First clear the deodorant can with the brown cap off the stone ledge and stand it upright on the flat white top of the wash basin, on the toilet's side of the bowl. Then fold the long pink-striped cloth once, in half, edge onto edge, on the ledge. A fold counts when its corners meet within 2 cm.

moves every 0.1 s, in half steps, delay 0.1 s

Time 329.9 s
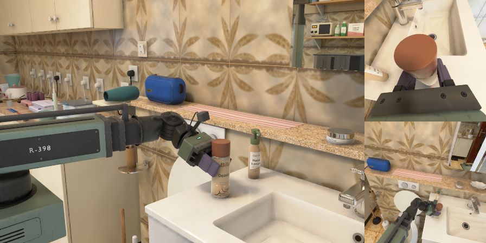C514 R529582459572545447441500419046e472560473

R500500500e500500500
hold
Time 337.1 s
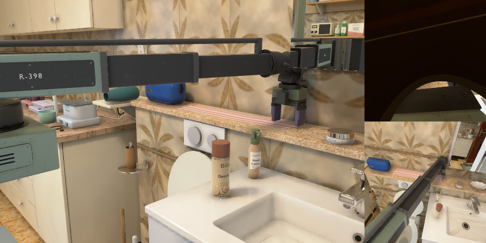C514 R588567524499600501566502425076e566518513

hold
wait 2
R500504500
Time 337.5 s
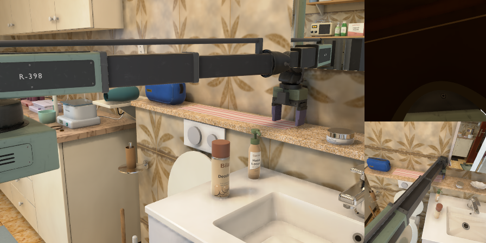C514 R588567524499600501566502425076e566518513

R500512500e500512500
R500514500e500514500
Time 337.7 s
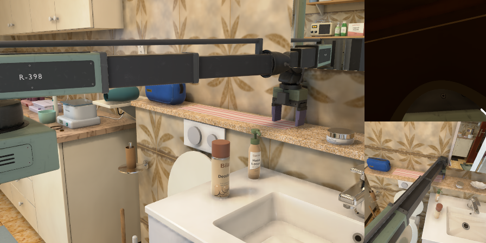C514 R588568524499600501566502425076e566519513

hold
hold
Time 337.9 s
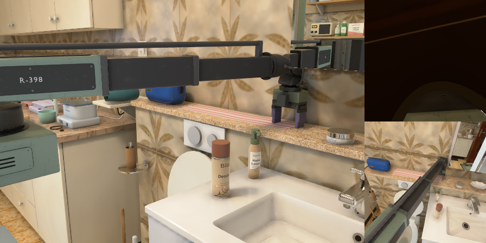C514 R588569524499600501566502425076e566520513

hold
hold
R502500501500502500491
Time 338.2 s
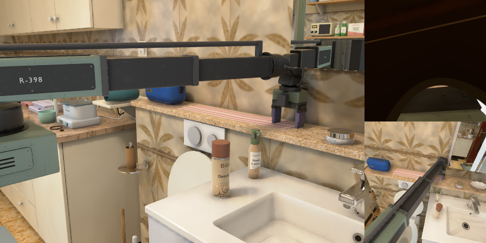C514 R588569524499600501566502425076e566520513

R502500501500502500481
R500500500500500500500
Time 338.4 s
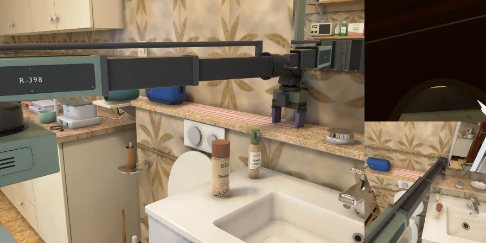C514 R588569524499600501565502424075e566520513

R500500500500500500472
hold
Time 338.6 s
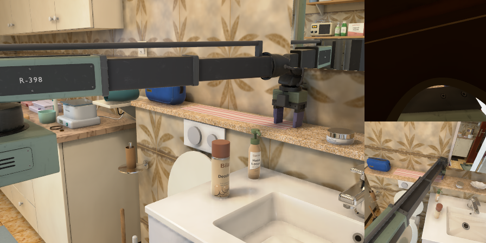C514 R588569524499600502565502424047e566520513

R502500499500500500490
hold
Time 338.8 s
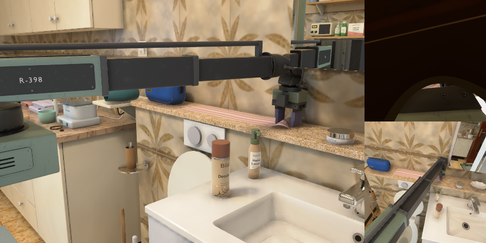C514 R588569524499600502565503424037e566520512

R502500501498500499490
hold
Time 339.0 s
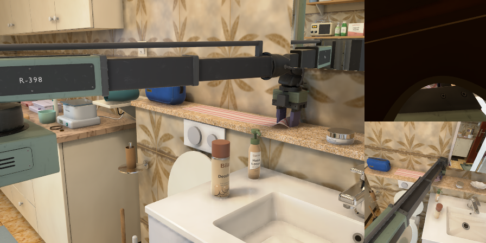C514 R588569524499600502565502424027e566520513

R502502501500500500490
R500502500500500500500
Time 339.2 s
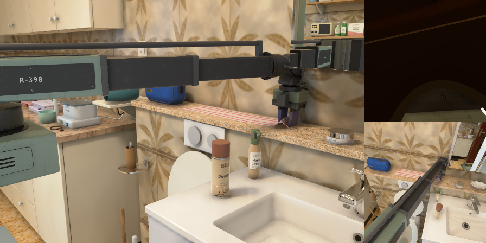C514 R588569524499600502565502424018e566520513

R502502499498500499491
hold
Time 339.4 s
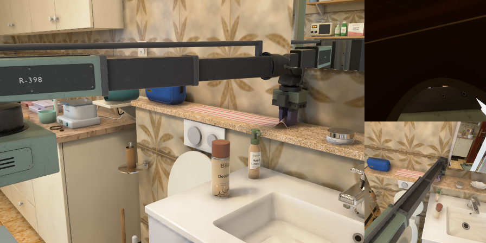C514 R588569524499600502565502424008e566520513

R502502499500500500495
hold
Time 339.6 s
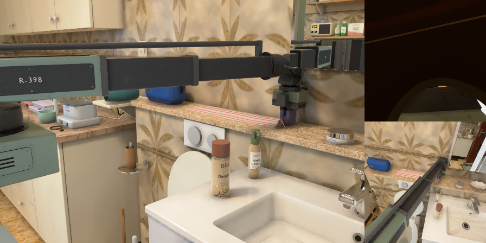C514 R588569524499600502565502424003e566520512

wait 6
R500498500
R500492500
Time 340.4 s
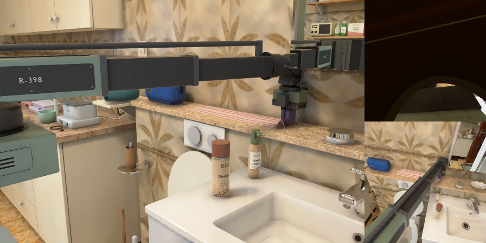C514 R588569524499600502565502424003e566520512

R500488500
R500490500
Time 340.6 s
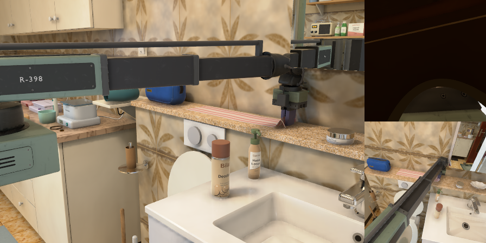C514 R588568524499600502565502424003e566519512

hold
hold
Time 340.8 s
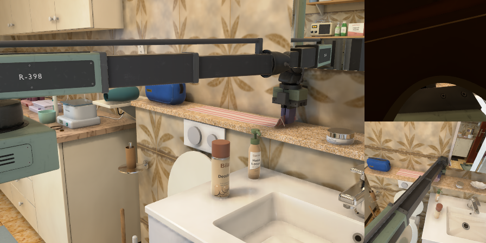C514 R588567524499600502565502424003e566518512

hold
R500500500491500493500
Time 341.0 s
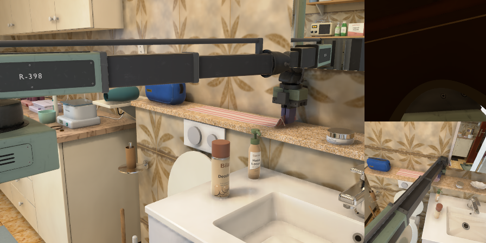C514 R588567524499600502565502424003e566518512

R500498500483500487500
R498496501478500481500
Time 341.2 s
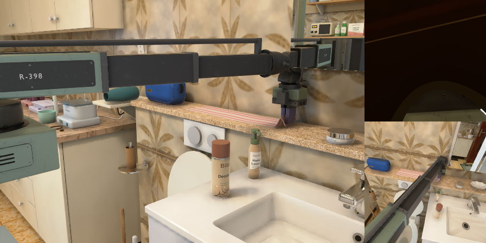C514 R588567524503600496565495424003e564518515

R498492499475500478490
R498490501472500475500
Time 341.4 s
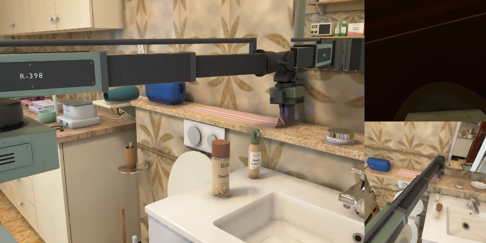C514 R588566524511598486564482426003e560518519

R496484507472500475500
R493480509472500475500
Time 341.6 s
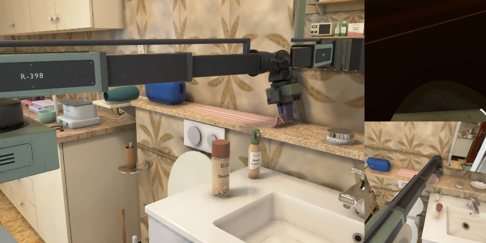C514 R587565524520595476562469428003e556518524

R489474511472500475500
R485470515472500475500
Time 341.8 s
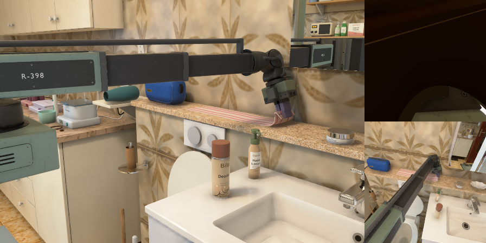C514 R586562526529590466559456432002e551518529

R482466520472500475500
R476464525472500475500
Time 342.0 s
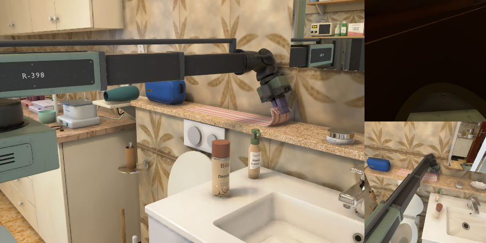C514 R584558528537582457554443438002e546518535

R473460530472500475500
R467458534472498475500
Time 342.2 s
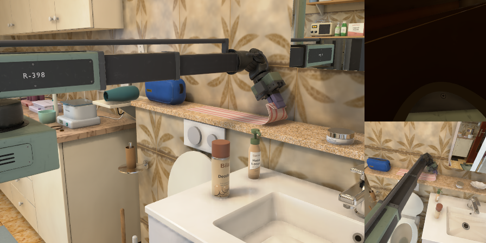C514 R581554531544574449548432444002e540518541

R464454538471498477500
R461450543472500475500
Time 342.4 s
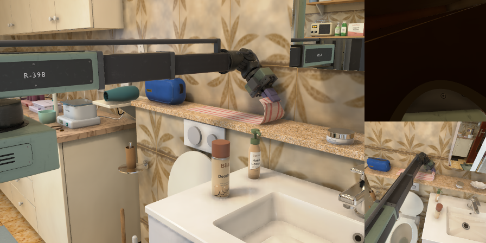C514 R577549535551564442542423452002e533518547

R457448548472500475500
R449446554472498475500
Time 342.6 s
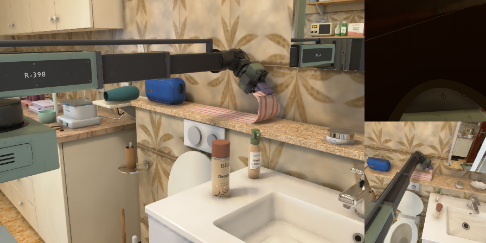C514 R573544540556552436535415461002e527518554

R444446559474498476500
R440446564474500476500
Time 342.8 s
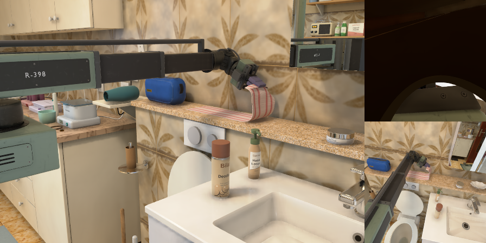C514 R566538547561541432527409470002e519518562

R437448568475500478500
R434460571480498484500
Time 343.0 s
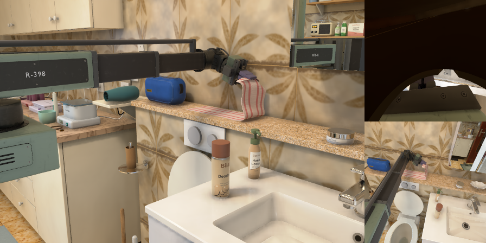C514 R560532554564529429519404478002e512518570

R432476572488498490500
R437506568501500502500
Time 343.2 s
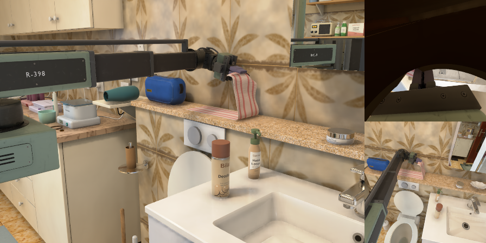C514 R552530562566523429516403483002e505518577

R446534560515500515500
R454552552523500521500
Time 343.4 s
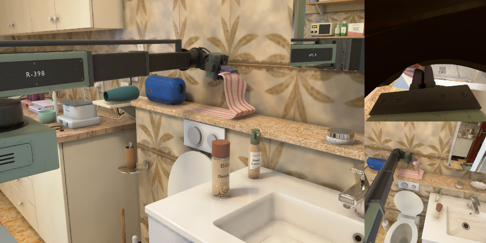C514 R546533569565530430520405478002e500518583

R458558544526500524500
R462558539528500527500
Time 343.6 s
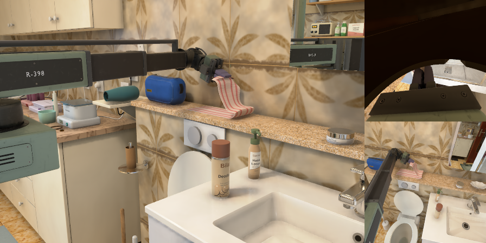C514 R541539574562542433528409469002e497518586

R465558536528500527500
R469556535528500527500
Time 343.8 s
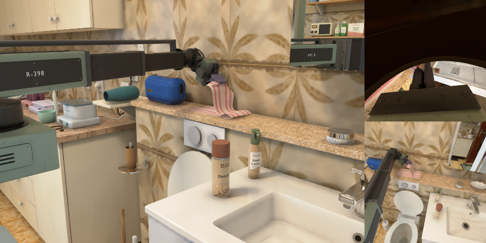C514 R537545578557554438537416460002e496518587

R470552533528500527500
R470548533528500527500
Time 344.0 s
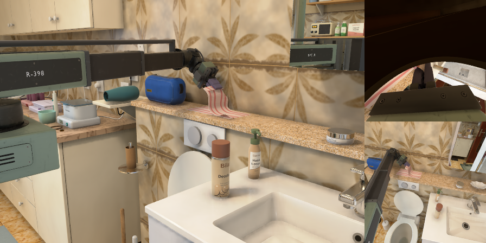C514 R534550582551566444545425452002e496518588

R470546531528500527500
R474542526528500525500
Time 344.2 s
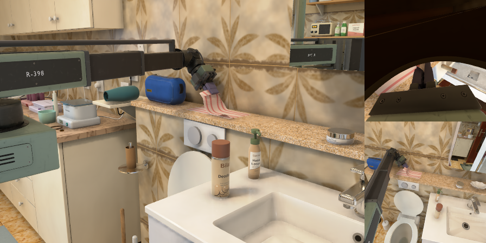C514 R531555585544576452552435445002e496518588

R479538523528500525500
R482534520528500527500
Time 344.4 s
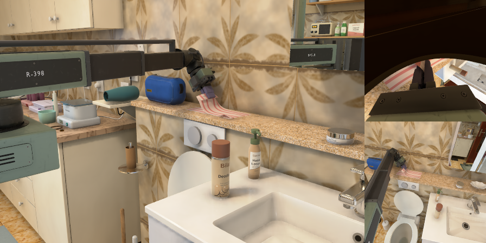C514 R528559588537584460557446438002e496518587

R485530517528500527500
R488526513526500526500
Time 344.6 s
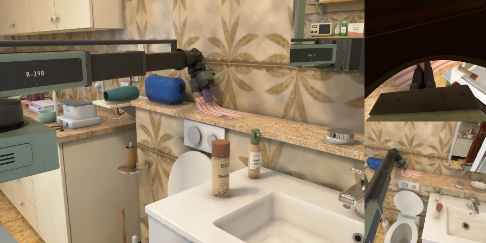C514 R526563590528591469562458433002e499518584

R490522512526500524500
R493516509525500522500
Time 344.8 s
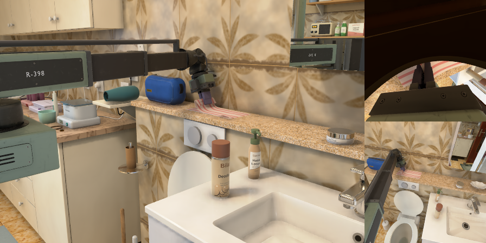C514 R525565591520596478565471430002e501518582

R495510505522500519500
R495508503517500515500
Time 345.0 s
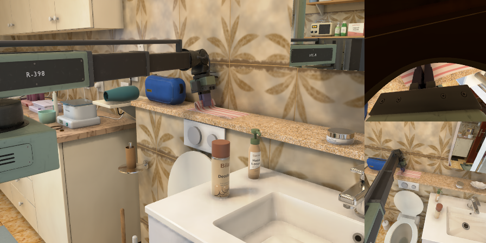C514 R525566592513598486567481428002e504518579

R498506501511500511500
R499502502506500508500
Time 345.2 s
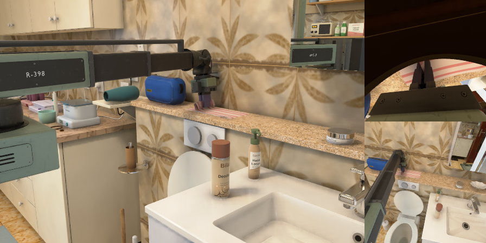C514 R524567592508599491568487427002e505518577

R500500500503500503500
R500500500
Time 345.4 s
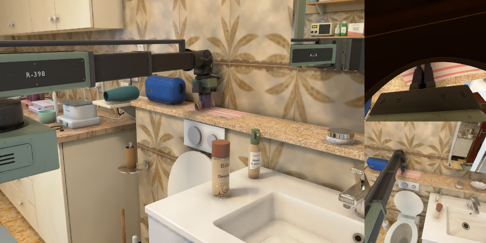C514 R524567592507599492568489427002e506518576

hold
hold
hold
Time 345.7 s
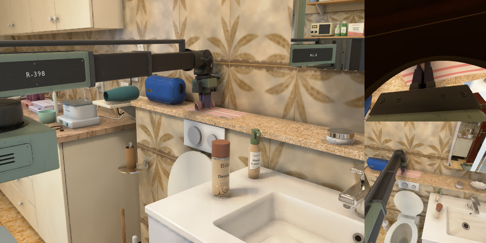C514 R524567592507599492568489427002e506518576

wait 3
R502500501
R504500499500500500540
R504500499500500500540
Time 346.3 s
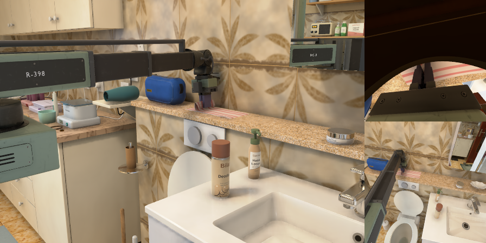C514 R525567592507599492568489427002e506518576

R502500501500500500540
R500500500500500500540
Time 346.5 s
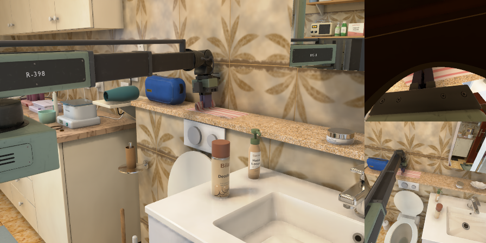C514 R525567592507599492568489427013e506518576

R500500500500500500540
R500500500500500500540
